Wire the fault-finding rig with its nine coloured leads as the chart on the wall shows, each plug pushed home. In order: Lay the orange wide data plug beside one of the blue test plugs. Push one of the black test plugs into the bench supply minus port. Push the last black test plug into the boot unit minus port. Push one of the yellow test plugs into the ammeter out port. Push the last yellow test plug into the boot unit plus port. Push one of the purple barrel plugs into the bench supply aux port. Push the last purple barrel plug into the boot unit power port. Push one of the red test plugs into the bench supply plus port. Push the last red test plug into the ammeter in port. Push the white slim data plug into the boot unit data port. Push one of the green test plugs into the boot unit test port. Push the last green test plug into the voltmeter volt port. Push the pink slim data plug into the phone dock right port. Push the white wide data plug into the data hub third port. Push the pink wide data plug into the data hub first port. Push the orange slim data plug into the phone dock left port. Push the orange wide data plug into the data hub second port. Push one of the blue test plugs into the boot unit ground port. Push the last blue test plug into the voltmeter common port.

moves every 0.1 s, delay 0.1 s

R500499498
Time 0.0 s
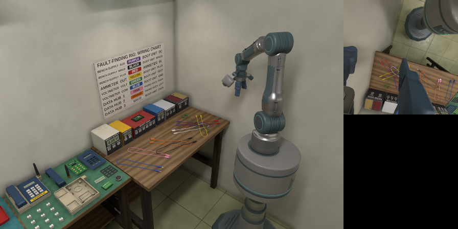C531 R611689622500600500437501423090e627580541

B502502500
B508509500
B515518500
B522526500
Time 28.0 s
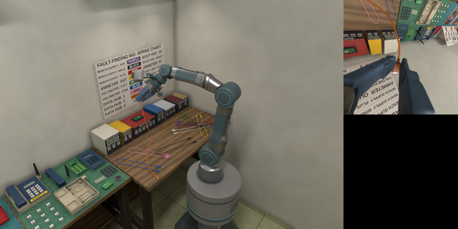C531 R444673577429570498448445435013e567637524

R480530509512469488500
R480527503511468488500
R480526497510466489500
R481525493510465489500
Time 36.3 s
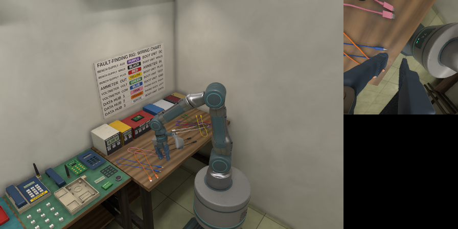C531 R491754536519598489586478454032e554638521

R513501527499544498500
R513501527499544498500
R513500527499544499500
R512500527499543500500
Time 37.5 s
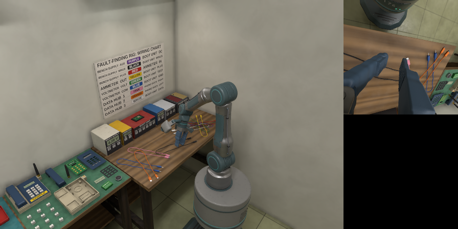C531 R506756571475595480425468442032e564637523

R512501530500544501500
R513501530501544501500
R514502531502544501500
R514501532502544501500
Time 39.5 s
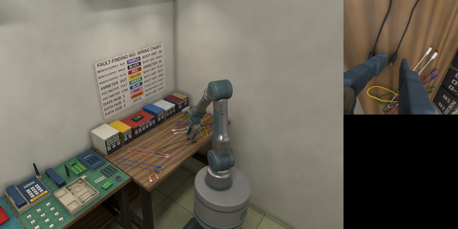C531 R528767619478593530446463576032e562639537

R499504497501506500481
R497510494501512500500
R497513494500511500500
R498512496500506500500
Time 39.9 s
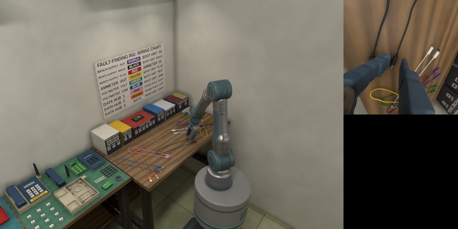C531 R527771617481593533455462581013e560640539

R500510498500503500500
R501507499
R501505499
R501505499
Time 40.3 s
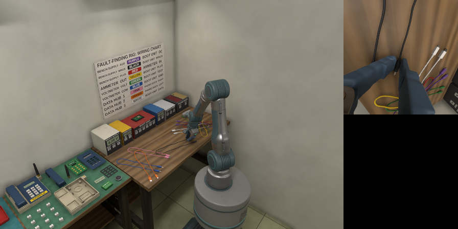C531 R527775617483593533458462583013e559640541

hold
R500501500500500500488
hold
hold
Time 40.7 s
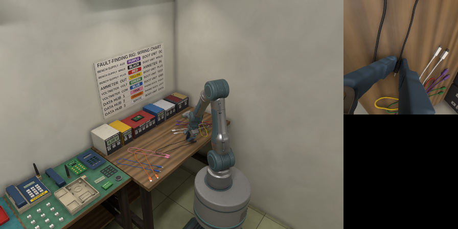C531 R527776617483593533458463583012e559641542

hold
hold
hold
R499490499498496499500
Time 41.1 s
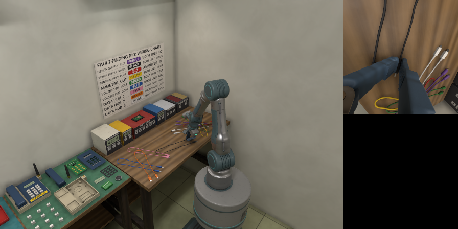C531 R527776617483593533458463583007e559641542

R497478498496492498500
R492467494495489497500
R486460491495487497500
R501500499500501500500
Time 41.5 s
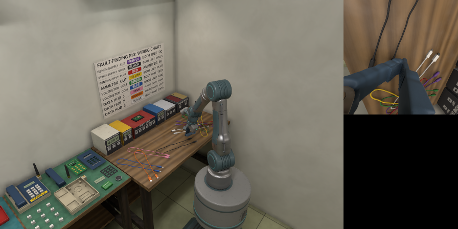C531 R523764615482595525445470577000e561639534

hold
hold
hold
hold
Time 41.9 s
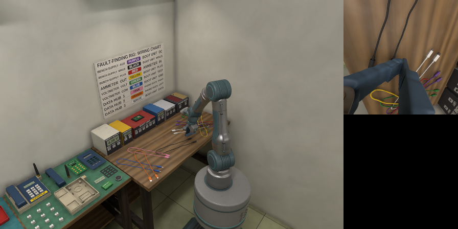C531 R525768616483595527449468580000e560639537

R503498501503505502532
R505497502505509503500
R504497501504507502500
hold
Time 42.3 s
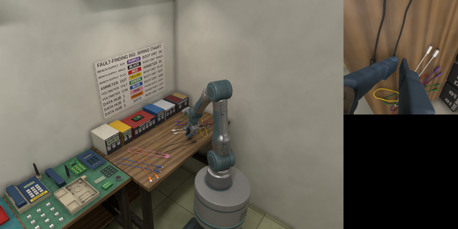C531 R526768617482593533457463582019e561639536

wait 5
R501499499
hold
R501499499
R501499499
hold
hold
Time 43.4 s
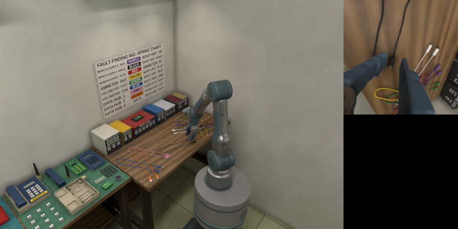C531 R527768617483593533458462582032e561639535

R501505497500499500481
R502510496500498500500
R503512496
R502511497500499500500
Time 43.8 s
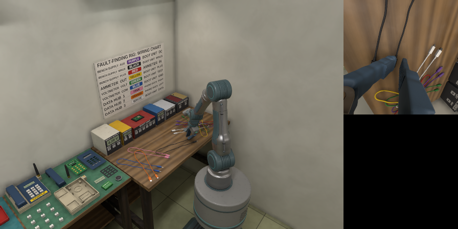C531 R527771616482593533456463582013e561639537

R501510498
R501508499
R501506499
R500505499
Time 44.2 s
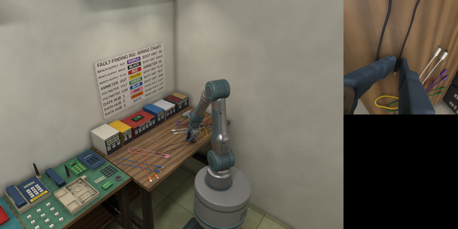C531 R528775616482593533456463581013e559640541

hold
R500502499500500500488
hold
hold
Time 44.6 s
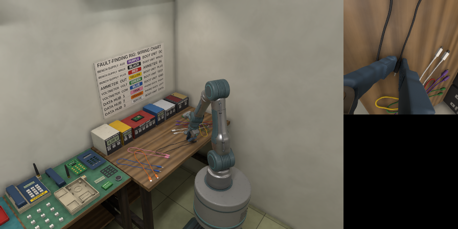C531 R528776616482593533456463582010e559640542

hold
hold
hold
hold
hold
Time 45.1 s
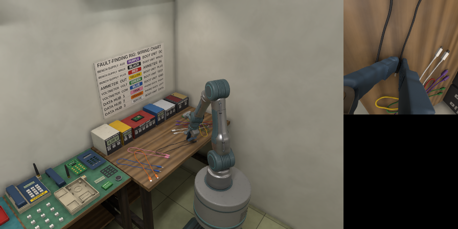C531 R528776616482593533456462581007e559640542

R498491499500499500500
R496479498500497500500
R491466494499495500500
R486459490499492499500
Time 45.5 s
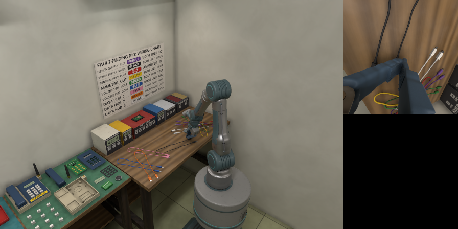C531 R526768615481593532452463580000e561639535

R501500499500500500500
hold
hold
hold
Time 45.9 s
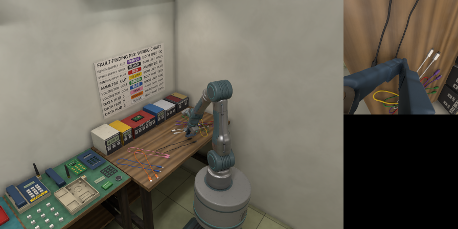C531 R526769615481593532452463580000e561639535

hold
R502498501503498502532
R505497503505497503500
R505497502504498502500
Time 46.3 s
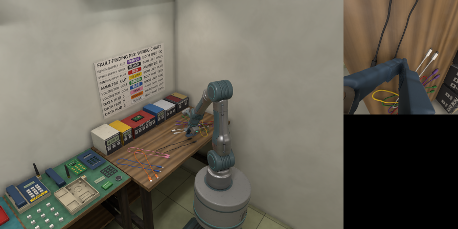C531 R526768616479592534452460578000e562639535

R502498500
hold
hold
hold
hold
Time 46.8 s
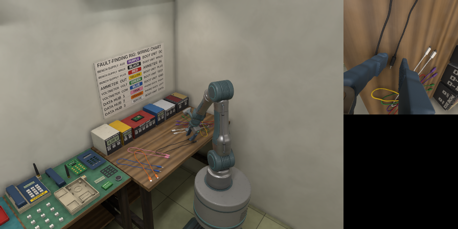C531 R527768616477591536451458576032e563638534

R500505499501500500482
R501510498
R501513498
R501512498
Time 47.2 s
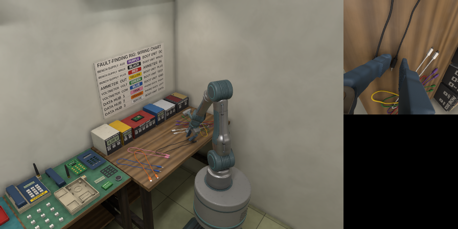C531 R527771616477590536451457576014e561639537

R501510499
R501507499500501500500
R500507499
R500506499500500500500
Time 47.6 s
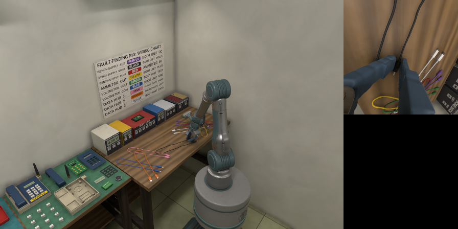C531 R527775616478590536452457577013e560640540

R499506500500500500496
hold
hold
hold
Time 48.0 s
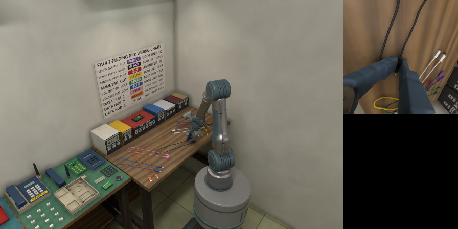C531 R528776615478591536452458577009e560640541

hold
hold
R497500502
R497497502
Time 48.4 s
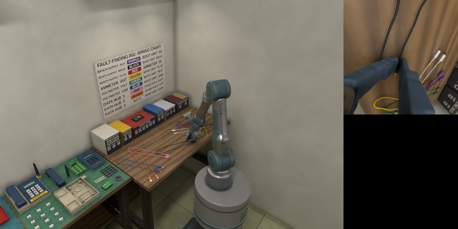C531 R528776615478591536452458577008e560640541

R497491502
R499486501
R501483499
R501485498
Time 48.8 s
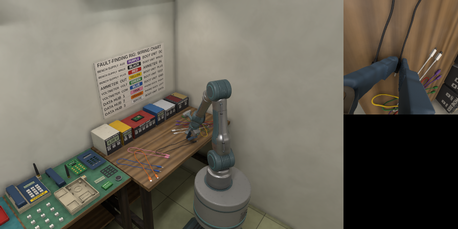C531 R527772616478591536452458577009e561640538

R500490499
hold
R500499499
hold
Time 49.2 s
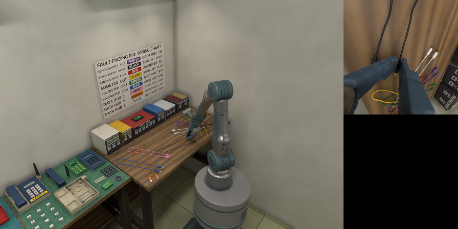C531 R527769616478591536452457577009e562639535

R501499499500499500497
hold
R500499499500500500504
hold
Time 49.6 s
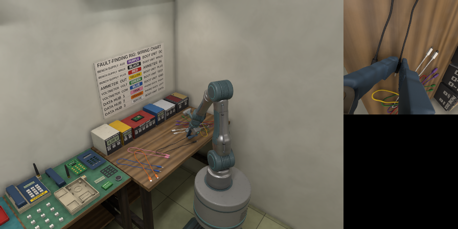C531 R527769616478591536451458576007e562639535

hold
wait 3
R501499499500500500490
hold
hold
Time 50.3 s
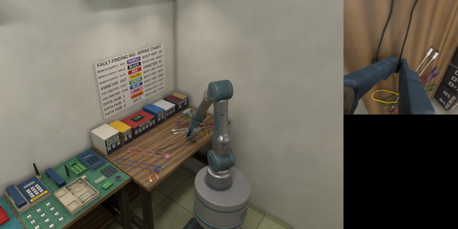C531 R527769616478591536451458576007e562639535

hold
hold
hold
R493485495498498499500
